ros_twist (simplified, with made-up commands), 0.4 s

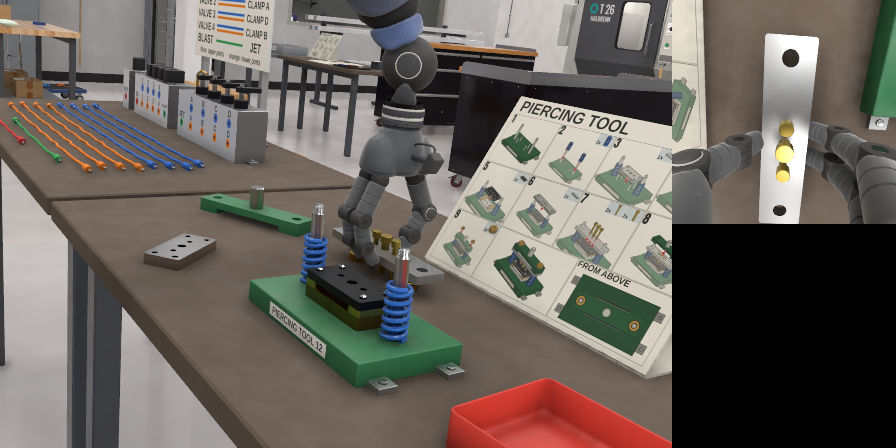R 942 -78 42, 0 1 -100, -99 -16 0, 43, tips 0 -33 176, 15 33 179, -15 33 178. Base. Camera 427 -1002 360, 41 87 -27, 91 -40 10

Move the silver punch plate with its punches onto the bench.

twist: {linear: {x: -0.001, y: 0.001, z: -0.029}, angular: {x: 0.00, y: 0.00, z: 0.00}}
gripper: {position: 0.028}
thumb: {thumb_x: 0.000, thumb_y: 0.000, thumb_z: 0.000}
index: {index_x: 0.000, index_y: 0.000, index_z: 0.000}
middle: {middle_x: 0.000, middle_y: 0.000, middle_z: 0.000}
cmd_vel: {linear: {x: 0.000, y: 0.000}, angular: {z: 0.000}}
